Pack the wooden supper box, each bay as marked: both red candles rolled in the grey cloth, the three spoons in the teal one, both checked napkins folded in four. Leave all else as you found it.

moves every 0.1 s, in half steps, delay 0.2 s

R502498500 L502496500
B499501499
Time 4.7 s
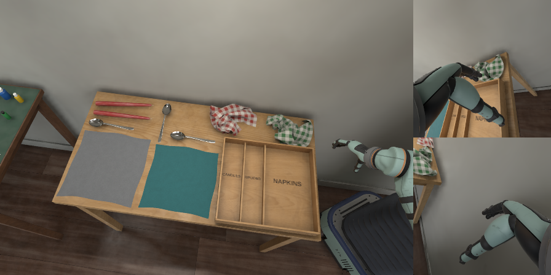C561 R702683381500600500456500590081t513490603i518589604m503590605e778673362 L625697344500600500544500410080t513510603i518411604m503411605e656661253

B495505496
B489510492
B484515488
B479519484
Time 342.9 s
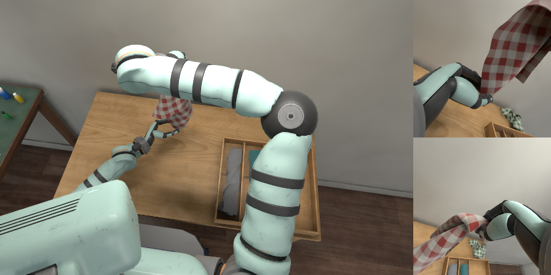C561 R487631370511598518552479583000t512540602i517548605m504544604e538589312 L481699370599504512512500401013t512473604i517448605m504447605e392706286

Lt500496500i500505500m500505500
Lt500496500i500505500m500505500
Li500505500m500505500
Lt500496500i500505499m500505500
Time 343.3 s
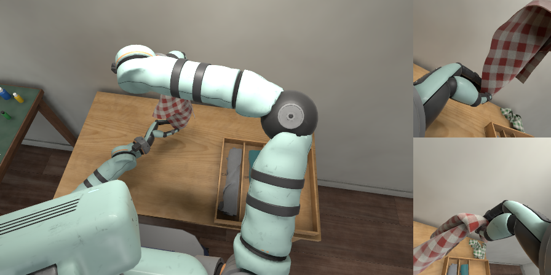C561 R487631370511598518552479583000t512540602i517548605m504544604e538589312 L481699370599504512512500401001t512468604i517453605m504453605e392706286

Lt500495500i500506499m500505500
Lt500494500m500506500
Lt500496499m500503499
Lt501485494i499510496m500505497
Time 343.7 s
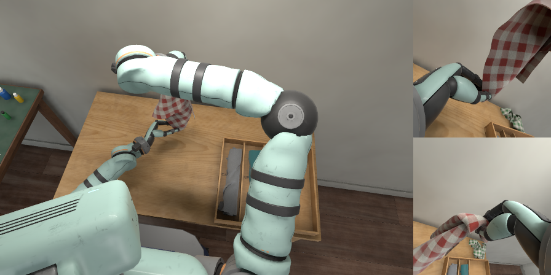C561 R487631370511598518552479583000t512540602i517548605m504544604e538589312 L481699370599504512512500401000t512467606i518456606m503458606e392706286

Lt503473488i498517492m501509494
Lt504466483i497521489m501511494
hold
L500498498m501509495
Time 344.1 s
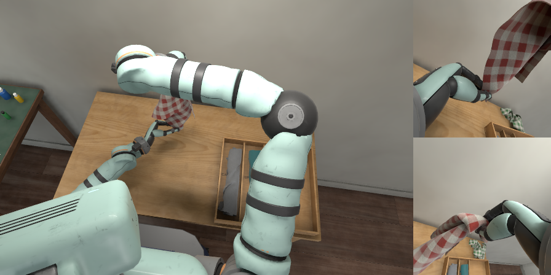C561 R487631370511598518552479583000t512540602i517548605m504544604e538589312 L481699370599504512512500401000t512465605i518458606m503461605e392706286

Lm501512493
hold
R502496496500500500500
hold
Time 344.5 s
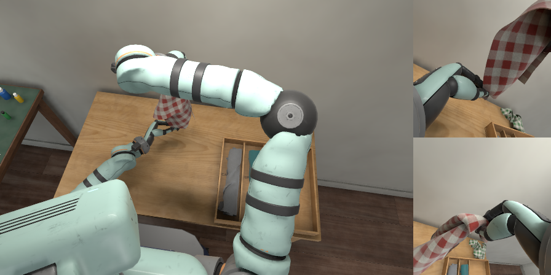C561 R486631370511598518552479583000t512540602i517548606m504544604e538589312 L480699370599504512512500401000t511459604i519458606m503458607e392706286

hold
hold
hold
hold
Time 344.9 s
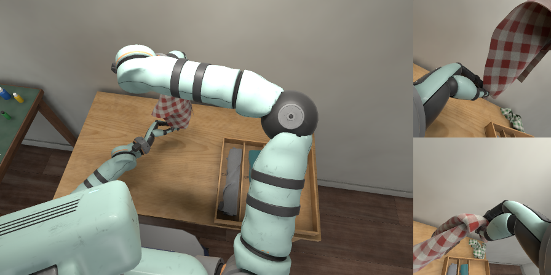C561 R487631370511598518552479583000t512540602i517548605m504544604e538589313 L481699370599504512512500401000t511459604i518458606m503459607e392706286

hold
hold
hold
hold
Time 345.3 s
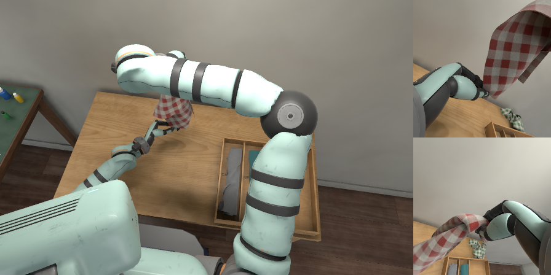C561 R487631370511598518552479583000t512540602i517548605m504544604e538589312 L481699370599504512512500401000t511459604i518458606m503459607e392706286

hold
hold
hold
hold
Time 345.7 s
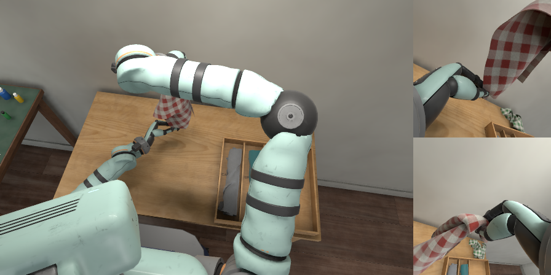C561 R487631370511598518552479583000t512540602i517548605m504544604e538589313 L481699370599504512512500401000t511459604i518458606m503459607e392706286

hold
hold
hold
hold
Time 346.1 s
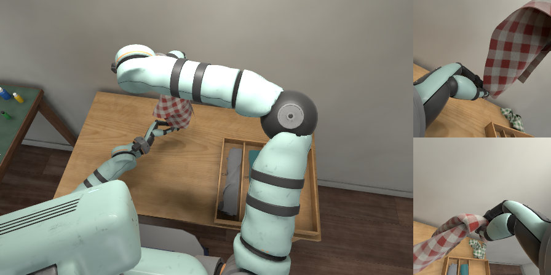C561 R487631370511598518552479583000t512540602i517548605m504544604e538589312 L481699370599504512512500401000t511459604i518458606m503459607e392706286

hold
hold
hold
hold
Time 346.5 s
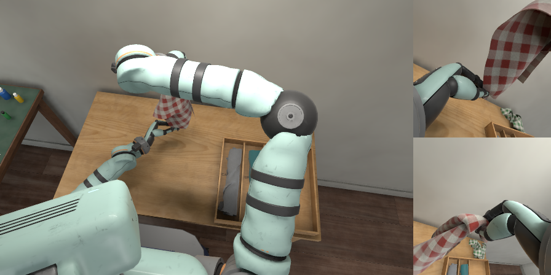C561 R487631370511598518552479583000t512540602i517548605m504544604e538589313 L481699370599504512512500401000t511459604i518458606m503459607e392706286

hold
hold
hold
hold
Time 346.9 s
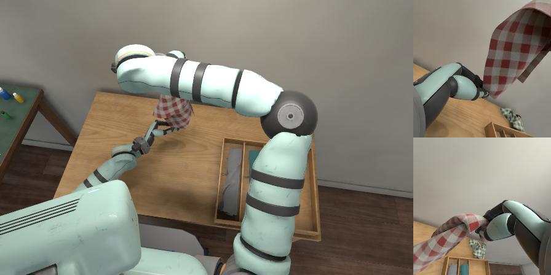C561 R487631370511598518552479583000t512540602i517548605m504544604e538589313 L481699370599504512512500401000t511459604i518458606m503459607e392706286

hold
hold
hold
R510502495501496506500 L490486499501502510500
R521508494503492510500 L478476502500504520500
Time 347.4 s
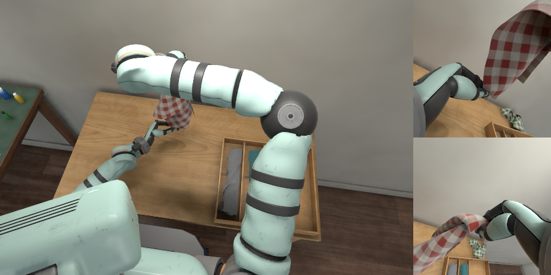C561 R487631370511598518552479583000t512540602i517548605m504544604e538589312 L481699370599504512512500401000t511459604i518458606m503459607e392706286

R529512495505492512500 L472470503500506524500
R535514493503492514500 L468464503500506524500
R537516493503492514500 L464460503500504524500
R537518493505492512500 L461460505500504524500e446458539
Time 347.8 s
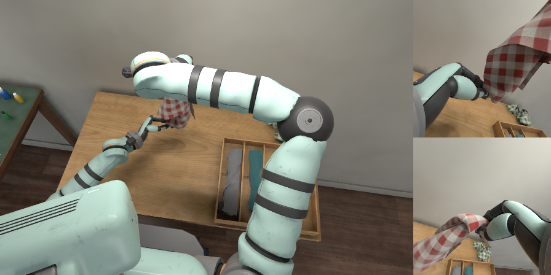C561 R492634369501598521548481585000t512540602i517548605m504544604e550594311 L474693371598520509508502400000t511460604i518458605m503460606e384702291

R537520491503492512500 L463456505502506524500e444450545
R535520493503490512500 L466456503500506524500
R533522495503490512500 L470458503500506524500
R531524495503492514500 L478458502500506522500
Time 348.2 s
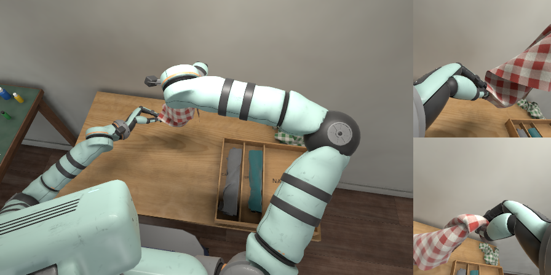C561 R499639368490597524544483588000t512540602i517548605m504544604e563601308 L466685372592538506505503400000t511460604i519458605m503460606e373692299

R527526494503492516500 L484458503502506524500
R523530494502490518500 L488460501504506524500
R521532494504490518500 L490460499504506524500
R520534496504492518500 L490458499504506524500
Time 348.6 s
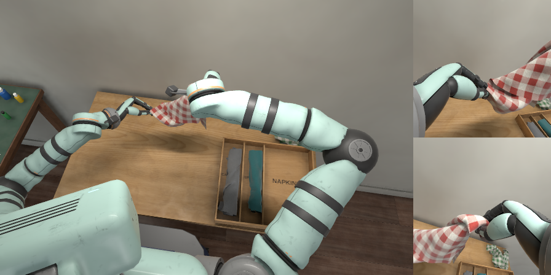C561 R505646367477594524540486591000t512540602i517548605m504544604e574609304 L461677373584554503500505400000t511460604i519458605m503460606e367681308

R520538496502492518500 L490458501504506524500
R520540496502490518500 L492458501504506524500
R516542495502490518500 L496458500504506524500
R512544495502490518500 L496458500504506524500
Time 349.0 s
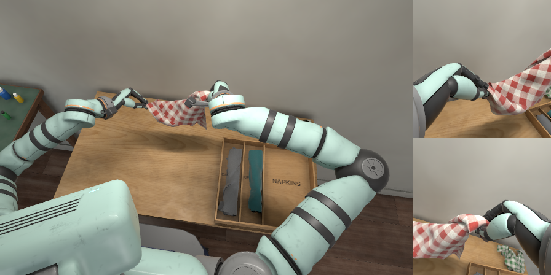C561 R509654367462589525535489593000t512540602i517548605m504544604e583619298 L459669373573569501494508400000t511460604i519458605m503460606e365669316

R510542497504492518500 L498458500504506524500
R508542499504492518500 L500456498504506524500
R504546498502492520500 L506454497506506525500
R500548498502492522500 L510452497508508525500
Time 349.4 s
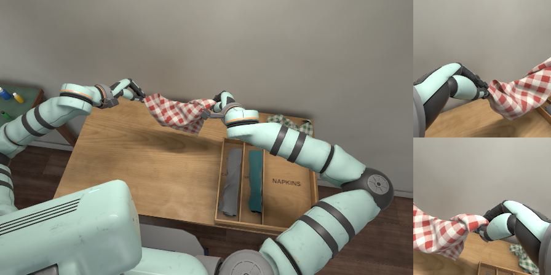C561 R511664367449583524530491595000t512540602i517548605m504544604e588628292 L458661374559581501488509401000t511459604i519458606m503461605e366657323

R496550498504492522500 L516450495508508525500
R492552495504494524500 L523448494508508525500
R490552495502494524500 L527450494508508525500
R490546495502494522500 L525454494508508525500
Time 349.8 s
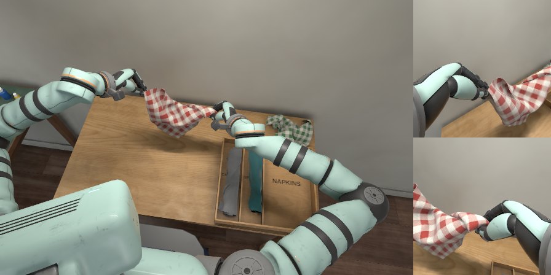C561 R509676367434572522526494596000t512540602i517548605m504544604e590639288 L461651373542591503480512403000t511460604i519458606m503461605e372644330

R492538495502494522500 L521462494508510525500
R494530495502494522500 L516470495508508523500
R496514496503496514500 L508482497507504513500
hold
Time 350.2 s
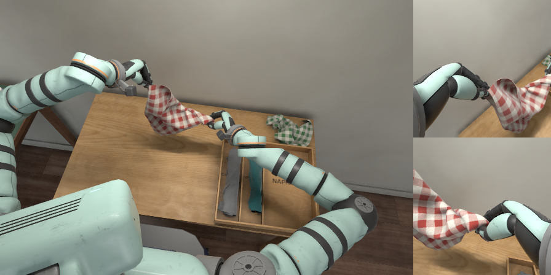C561 R508685366422559519522497598000t512540602i517547605m504544604e591650285 L465643373525597506472514405000t511460604i519458606m503461605e380633335

L496496498500500500500
hold
L498498498
hold
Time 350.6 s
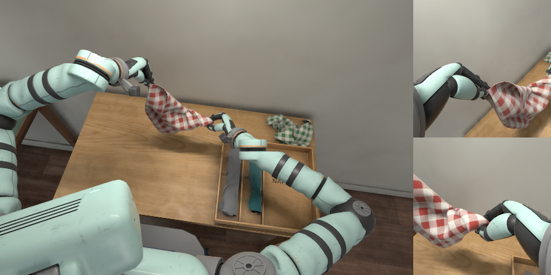C561 R507685366420557519521497598000t512540602i517547605m504544604e591651284 L466643373523597507471514405000t512459604i519457606m503462605e380632335

hold
R498496500
R496496500
hold
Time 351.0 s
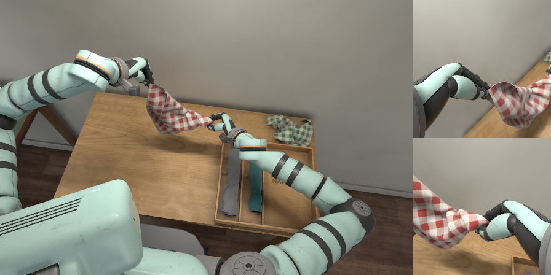C561 R507685366420557519521497598000t512540602i517547605m504544604e590651285 L466643373524597507471514405000t512459604i519457606m503462605e380632335

hold
hold
hold
hold
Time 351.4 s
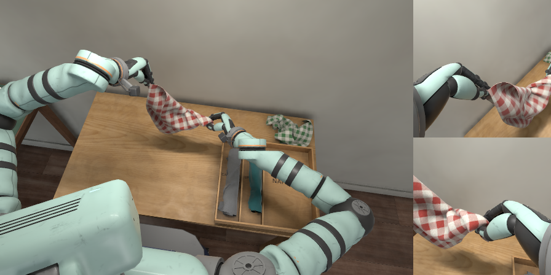C561 R507685366420557519521497598000t512540602i517547605m504544604e590651285 L466643373524597507471514405000t512459604i519457606m503462605e380632335

hold
R498498498t504521488 L500496498
R496500498t503514493i500486494m500496498 L500494498
R496502498t501497500i500498498m499504500 L500494496
R496502498t500491502i500501500m499505501 L502494496
R496502498t500484502i499507500m499511501 L502494496
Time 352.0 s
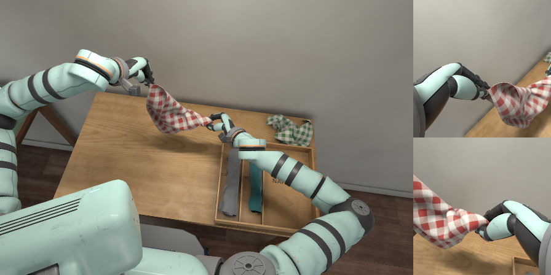C561 R507686366420557519521497598000t513540602i519548605m504544604e590652285 L466642373524597507471514405000t512459604i519457606m503462605e381632335

R496502498t500487502i499503500m500507501 L502492496
R496502498t501487501i499508500m500511501 L502492498
R496502496t500497500i500502500m500503500 L502492498
R496502496t500495500i500507500m500507500 L502490496
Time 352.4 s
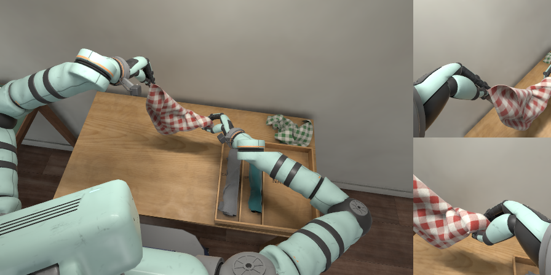C561 R506687366420557519521497598014t513526604i518552605m503553605e590653285 L467642372524597507471514405000t512459604i519457606m503462605e381631335

R498502496t500499500i500503500m500503500 L502490496
R503500494500500502500t500493500i500507500m500506500 L502488496
R509500491499500506500t500498500i500502500m500501500 L502482496
R515502485499500508500t500494500i500505500m500504500 L504476496
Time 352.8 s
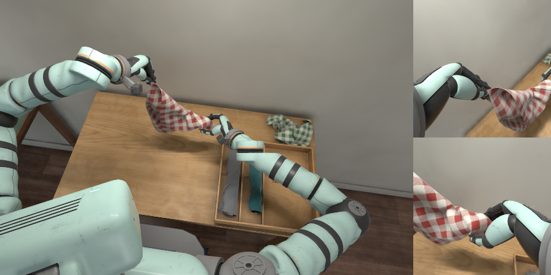C561 R506688366420557519521497598025t513521604i517558605m503560605e590654284 L468640372524597507471514405000t512459604i519457606m503462605e382630336

R520502482499498508500t500498500i500501500m500501500 L504474496
R524500482501498508500t500495500i500504500m500504500 L504474496
R524500484501500508500t500498500i500501500m500501500 L504472498
R519500486499500508500t500497500i500503500m500503500 L502478498
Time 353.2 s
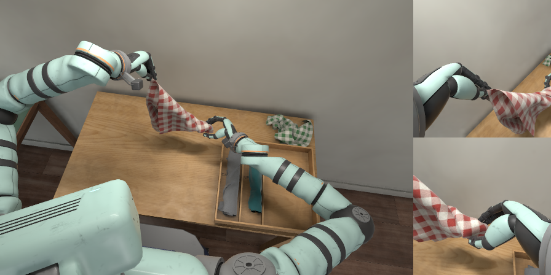C561 R509688363417553518521498598033t513517604i517562605m503563605e592654281 L468636372524597507471514405000t512459604i519457606m503462605e383627336

R513500487499500508500 L500482496
R507500493
R502498496500500502500
hold
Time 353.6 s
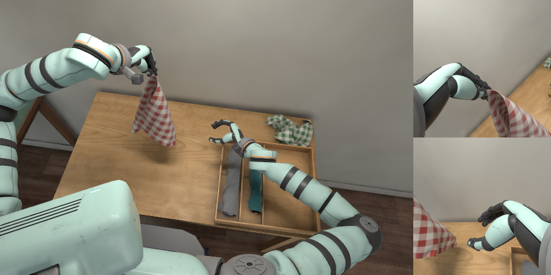C561 R514689360414548519521500598039t512514604i518565605m503566606e594654275 L469632372523597507471514405000t512459604i519457606m503462605e385624336

hold
L498496498
hold
hold
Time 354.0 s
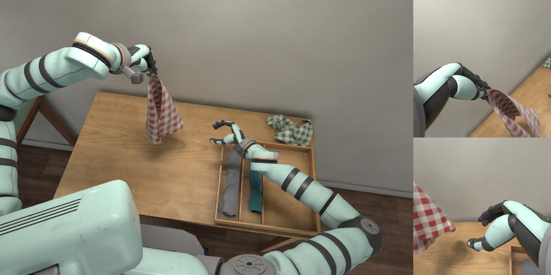C561 R514689360414547518521500598040t512514604i518566605m503566606e594654275 L469632372524597507471514405000t512459604i519457606m503462605e385624336

hold
hold
hold
hold
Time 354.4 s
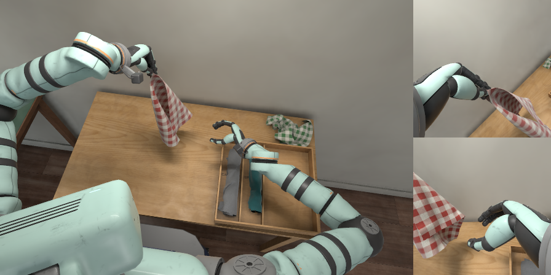C561 R514689360414547518521500598040t512514604i518566605m503566606e594654275 L469631372524597507471514405000t512459604i519457606m503462605e385624336

hold
hold
hold
hold
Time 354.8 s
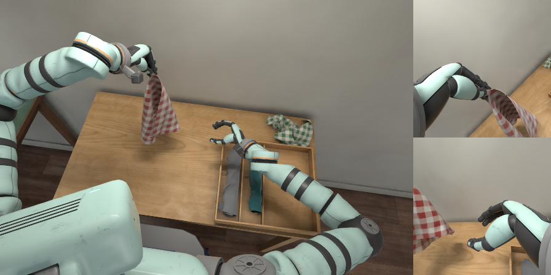C561 R514689360414547518521500598040t512514604i518566605m503566606e594654275 L469631372524597507471514405000t512459604i519457606m503462605e385624336

hold
hold
hold
hold
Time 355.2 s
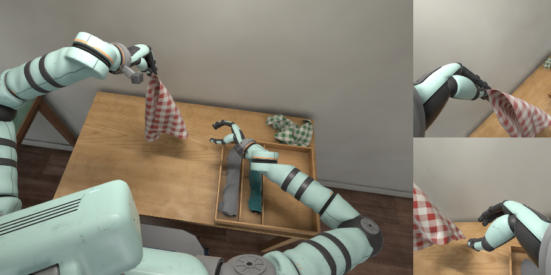C561 R514689360414547518521500598040t512514604i518566605m503566606e594654275 L469631372524597507471514405000t512459604i519457606m503462605e385624336

hold
hold
hold
hold
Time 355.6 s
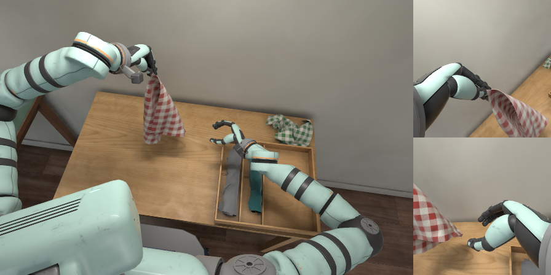C561 R514689360414547518521500598040t512514604i518566605m503566606e594654275 L469631372524597507471514405000t512459604i519457606m503462605e385624336

hold
hold
hold
hold
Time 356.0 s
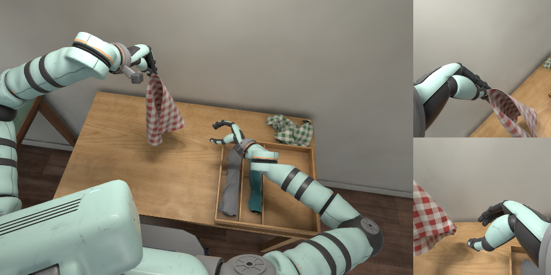C561 R514689360414547518521500598040t512514604i518566605m503566606e594654275 L469631372524597507471514405000t512459604i519457606m503462605e385624336

hold
hold
hold
hold
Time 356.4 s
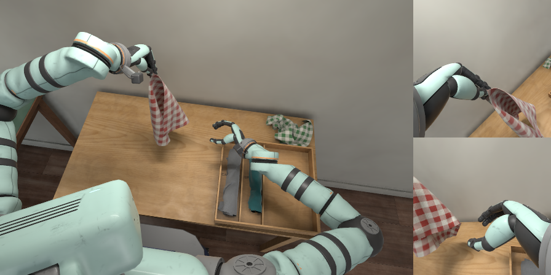C561 R514689360414547518521500598040t512514604i518566605m503566606e594654275 L469631372524597507471514405000t512459604i519457606m503462605e385624336

hold
hold
hold
hold
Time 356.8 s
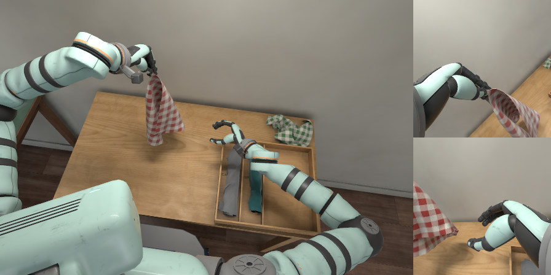C561 R514689360414547518521500598040t512514604i518566605m503566606e594654275 L469631372524597507471514405000t512459604i519457606m503462605e385624336

hold
hold
hold
hold
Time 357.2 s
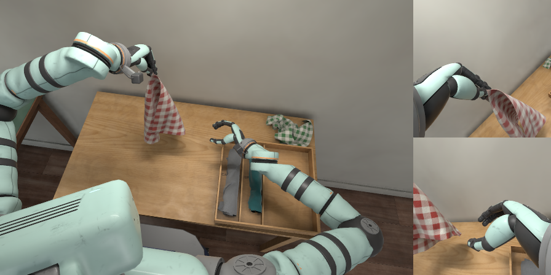C561 R514689360414547518521500598040t512514604i518566605m503566606e594654275 L469631372524597507471514405000t512459604i519457606m503462605e385624336

hold
hold
hold
hold
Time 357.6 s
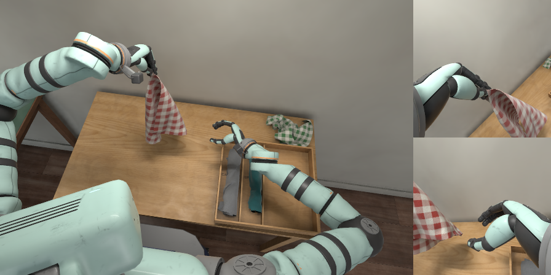C561 R514689360414547518521500598040t512514604i518566605m503566606e594654275 L469631372524597507471514405000t512459604i519457606m503462605e385624336

hold
hold
hold
hold
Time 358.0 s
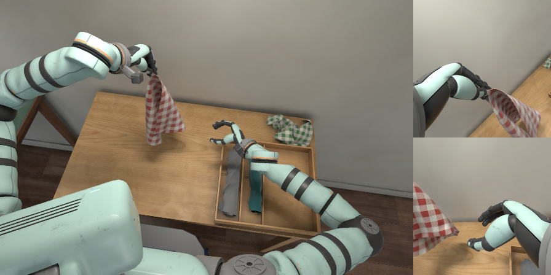C561 R514689360414547518521500598040t512514604i518566605m503566606e594654275 L469631372524597507471514405000t512459604i519457606m503462605e385624336

hold
hold
hold
hold
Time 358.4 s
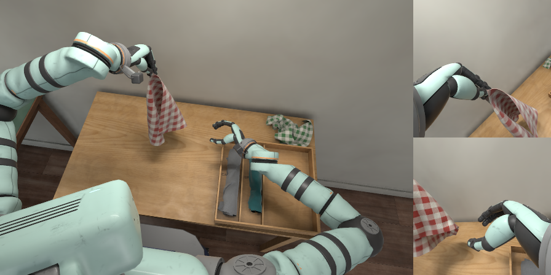C561 R514689360414547518521500598040t512514604i518566605m503566606e594654275 L469631372524597507471514405000t512459604i519457606m503462605e385624336

hold
hold
hold
hold
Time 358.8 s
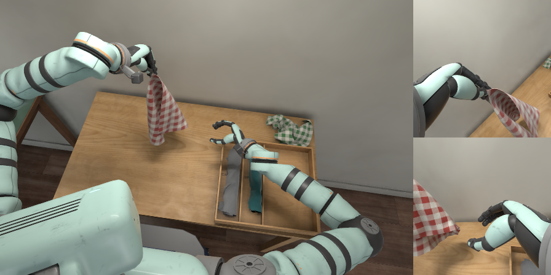C561 R514689360414547518521500598040t512514604i518566605m503566606e594654275 L469631372524597507471514405000t512459604i519457606m503462605e385624336

hold
hold
hold
hold
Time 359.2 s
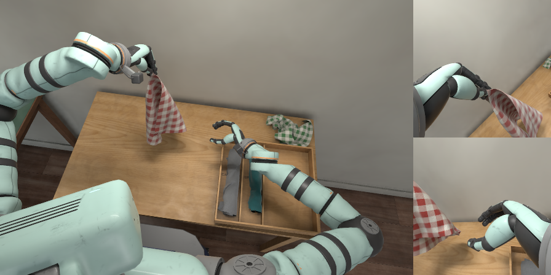C561 R514689360414547518521500598040t512514604i518566605m503566606e594654275 L469631372524597507471514405000t512459604i519457606m503462605e385624336

hold
hold
hold
hold
hold
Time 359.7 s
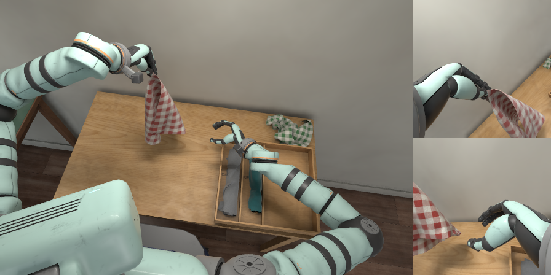C561 R514689360414547518521500598040t512514604i518566605m503566606e594654275 L469631372524597507471514405000t512459604i519457606m503462605e385624336

hold
hold
hold
hold
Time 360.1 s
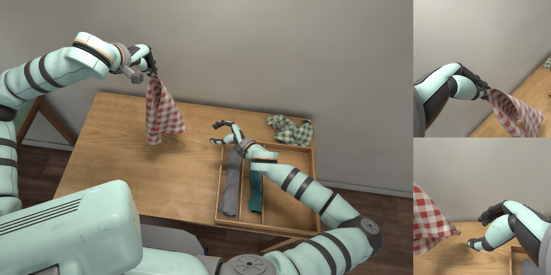C561 R514689360414547518521500598040t512514604i518566605m503566606e594654275 L469631372524597507471514405000t512459604i519457606m503462605e385624336

hold
hold
hold
hold
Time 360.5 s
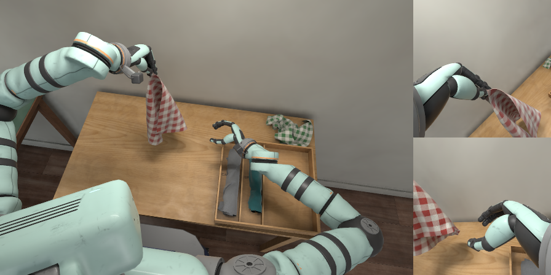C561 R514689360414547518521500598040t512514604i518566605m503566606e594654275 L469631372524597507471514405000t512459604i519457606m503462605e385624336

hold
hold
hold
hold
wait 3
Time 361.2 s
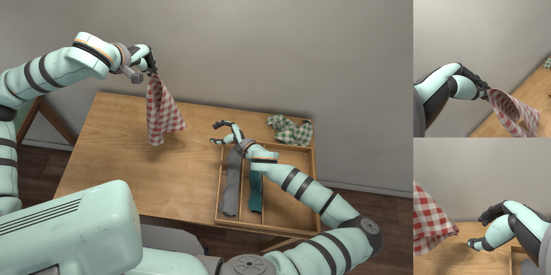C561 R514689360414547518521500598040t512514604i518566605m503566606e594654275 L469631372524597507471514405000t512459604i519457606m503462605e385624336

hold
hold
hold
hold
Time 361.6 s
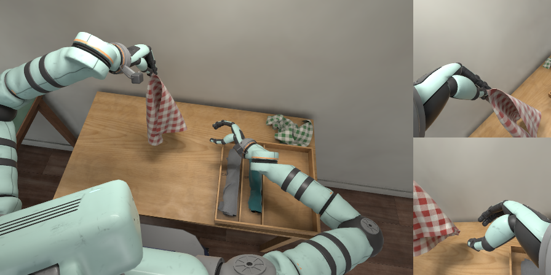C561 R514689360414547518521500598040t512514604i518566605m503566606e594654275 L469631372524597507471514405000t512459604i519457606m503462605e385624336

hold
hold
hold
hold
